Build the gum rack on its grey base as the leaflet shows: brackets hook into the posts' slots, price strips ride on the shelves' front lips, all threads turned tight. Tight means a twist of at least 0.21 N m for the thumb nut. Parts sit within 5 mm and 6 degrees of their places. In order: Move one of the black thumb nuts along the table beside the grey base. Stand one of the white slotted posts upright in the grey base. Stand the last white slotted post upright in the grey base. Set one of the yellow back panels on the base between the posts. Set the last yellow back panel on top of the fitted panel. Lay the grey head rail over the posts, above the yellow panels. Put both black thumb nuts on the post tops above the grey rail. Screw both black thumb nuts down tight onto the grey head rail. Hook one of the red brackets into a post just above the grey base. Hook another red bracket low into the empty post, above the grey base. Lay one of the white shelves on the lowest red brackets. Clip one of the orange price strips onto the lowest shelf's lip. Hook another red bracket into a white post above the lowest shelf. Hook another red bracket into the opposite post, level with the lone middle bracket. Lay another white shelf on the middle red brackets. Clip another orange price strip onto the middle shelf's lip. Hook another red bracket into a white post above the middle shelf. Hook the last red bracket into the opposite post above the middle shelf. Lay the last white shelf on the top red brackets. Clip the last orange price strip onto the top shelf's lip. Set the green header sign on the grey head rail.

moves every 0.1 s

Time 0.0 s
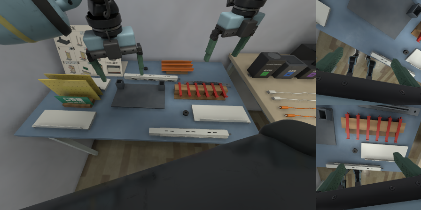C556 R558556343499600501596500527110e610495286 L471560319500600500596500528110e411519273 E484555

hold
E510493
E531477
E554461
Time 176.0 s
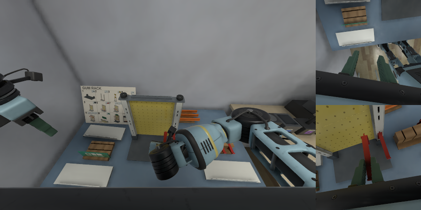C545 R508625311507577563599504484013e578575301 L414573295509600501592492461043e357543248 E500543

B484501563
B483501566
B484500564
B486500557
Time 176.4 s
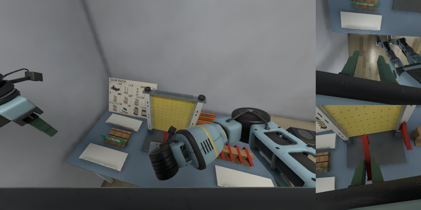C544 R508625312508577563599503484013e578575302 L414573295509600501592492461043e357543249 E500543

B489501546
B492501530
B497500513
hold
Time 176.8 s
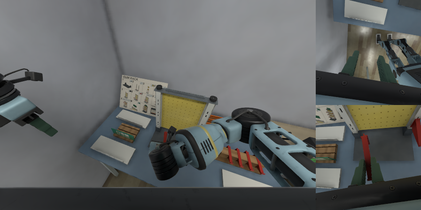C544 R508625312508577563599503484013e576575303 L414573295509600501592492461043e356543245 E500543

hold
hold
hold
hold
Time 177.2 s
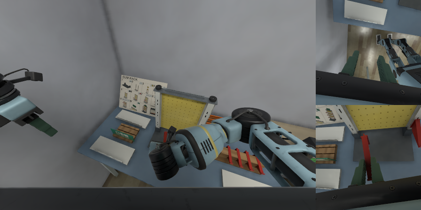C545 R508625312507577563599504484013e576575302 L414573295509600501592492461043e356543245 E500543

hold
hold
R494507509500501500500
R488515517501503499500
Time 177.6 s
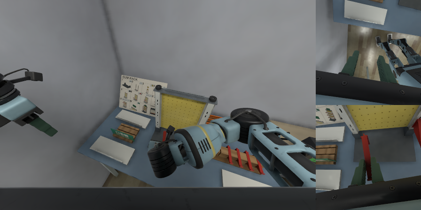C545 R506627314509577563598503483013e575575302 L414573295509600501592492461043e356543245 E500543

R484522523502505499500
R481526527502506499500
R481528528502507498500e472511498
R480526528502507498500e469509497
